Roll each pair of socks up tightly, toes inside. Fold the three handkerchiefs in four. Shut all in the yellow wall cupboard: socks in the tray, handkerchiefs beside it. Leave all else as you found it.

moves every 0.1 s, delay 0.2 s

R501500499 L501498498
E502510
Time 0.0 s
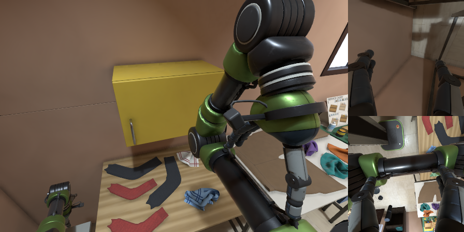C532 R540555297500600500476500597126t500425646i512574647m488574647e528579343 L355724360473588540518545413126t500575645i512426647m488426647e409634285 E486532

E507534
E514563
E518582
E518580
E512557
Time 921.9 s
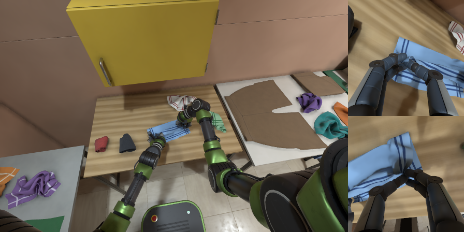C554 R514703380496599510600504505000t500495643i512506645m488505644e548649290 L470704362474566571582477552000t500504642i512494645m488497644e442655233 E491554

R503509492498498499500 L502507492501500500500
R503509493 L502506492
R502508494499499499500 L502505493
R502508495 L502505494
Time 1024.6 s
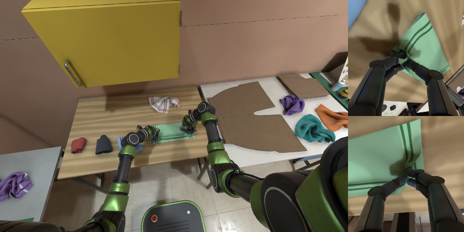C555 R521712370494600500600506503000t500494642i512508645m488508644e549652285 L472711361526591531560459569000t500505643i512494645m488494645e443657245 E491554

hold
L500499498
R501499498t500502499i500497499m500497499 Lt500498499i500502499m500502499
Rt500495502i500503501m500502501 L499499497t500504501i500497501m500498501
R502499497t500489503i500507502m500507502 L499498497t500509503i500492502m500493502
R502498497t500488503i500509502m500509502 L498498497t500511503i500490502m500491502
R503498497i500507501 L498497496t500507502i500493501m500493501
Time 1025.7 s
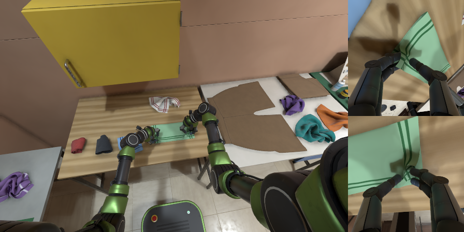C555 R522711369494600500600506503019t500482645i512517647m488517647e549652284 L471710359526591531560459569014t500516646i512485646m488485647e443658244 E491554

R505493495501500500500 L498493493499501500500
R506489493501501500500 L497491491499503501500t500503500i500497500m500497500
R507486492502502500500 L496488490499504501500
R507485490502502500500t500498500i500502500m500502500 L496487490499504501500m500498500
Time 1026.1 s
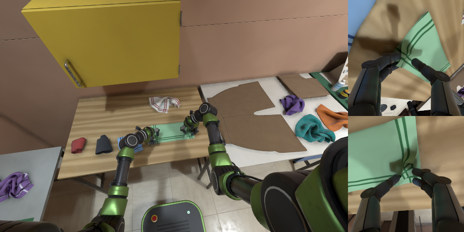C555 R524711368494600500600506504026t500478645i512521647m488521646e550653283 L470709358526591531560459569023t500520646i512480647m488481647e442658242 E491554

R507484490502502500500 L496487490498504501500
R506484492502502500500m500502500 L497486491498504502500
R505484496502502501500 L497486495499506503500
R503484501502503501500 L497485500499508505500
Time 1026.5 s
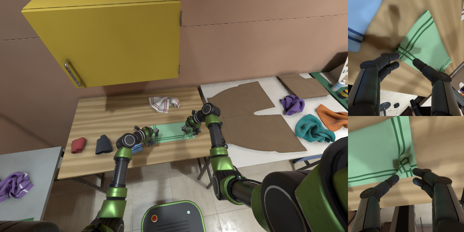C555 R526706366494600502600506502029t500476645i512522647m488522646e550654278 L469705355527592528563461567027t500523646i512478647m488478647e442658241 E491554

R503484504502503501500 L496484504500510505500
R502484505502504501500 L496483506500511506500
R502484506502504501500 L496483505500511506500
R502483505502504502500 L496483505500511506500
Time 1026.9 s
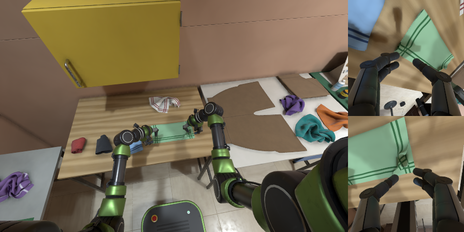C555 R527701366493600505600507499030t500476645i512523647m488523647e551655277 L468700354525594525570465562028t500523646i512478647m488478647e442658243 E491554

R502483506503504502500 L496483505499511506500
R502484505 L497484505499511505500
R501489504502502501500 L498488504500508504500
hold
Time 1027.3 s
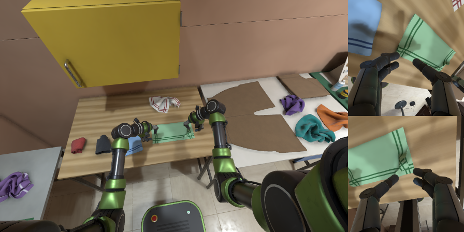C555 R528696367492599507599509494030t500476645i512523647m488523647e551655277 L467695356521595522580470552028t500523646i512478647m488478647e442657248 E491554

hold
hold
hold
R495499501500503501500 L504501505499502500500
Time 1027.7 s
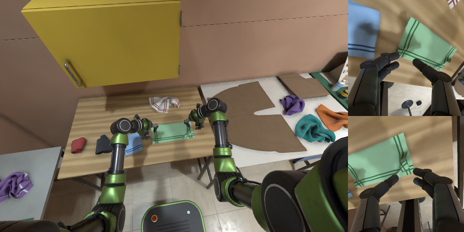C554 R528694371491599509599510493030t500476645i512523647m488523647e552655279 L466693359519596521584473547028t500523646i512478647m488478647e442657253 E491554

R489500504499505501500 L508504511499503500500
R484501506499507502500 L513506517498505500500
R482502508499508503500 L514508520498506500500
R482504508499509504500t500504499i500497499m500497499 L516509521498506500500
R482506508499510504500t500502500i500498500m500498500 L516511520498507500500
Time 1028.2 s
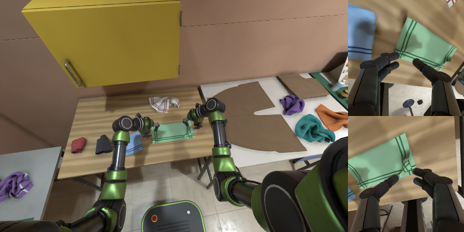C555 R525693370490599509599511488030t500476645i512523647m488523647e551654278 L468693360520596519586474544028t500523646i512478647m488478647e442656256 E491554

R482508507499511504500t500504499i500496499m500497499 L516512520498507500500
R482510506499511504500t500502500i500498500m500498500 L515513519498508499500
R484511505499511504500m500499500 L515513517498508499500
R485513504499511504500t500505498i500496499m500496499 L515514515498508499500
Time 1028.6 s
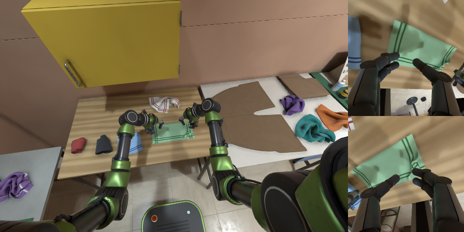C554 R520696375487599508596514477026t500478645i512521646m488521646e550655280 L474698369521597515589475538028t500523646i512478647m488478647e444654267 E491554

R488514503499512504500t500501500i500499500m500499500 L514515512498508500500
R490515502499511504500t500505499i500496499m500496499 L512515509498507500500
R491515501499509504500t500499501i500500501m500500501 L511515505498506500500
R493516500500507503500t500503499i500497499m500497499 L510515502498505500500
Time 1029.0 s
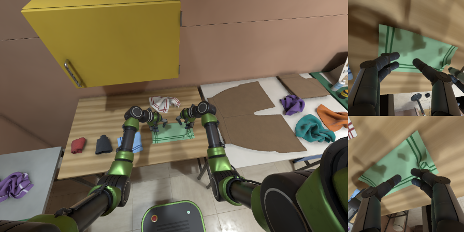C554 R514700377484598509592518465019t500482644i512518646m488518646e549655280 L479703374523597510592475531028t500523646i512478647m488478647e445650277 E491554

R494518499t500498501i500501501m500501501 L509515501
R496519499t500504499i500497499m500497499 L507515500
R497520499500501500500t500499501i500500501m500501501 L505514500
R498518499t500504499i500496499m500497499 L504512499
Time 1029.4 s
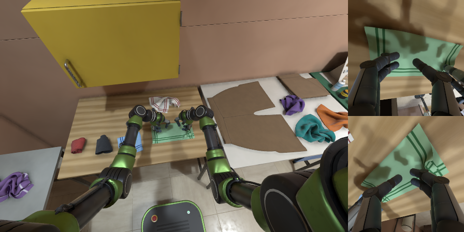C554 R512706377481598509588521457016t500483644i512516646m488517645e549655278 L482708376523597506594476526028t500523646i512478647m488478647e446647282 E491554

R498513499t500497502i500502501m500501501 L503508499
L501504499
Rt500497501
hold
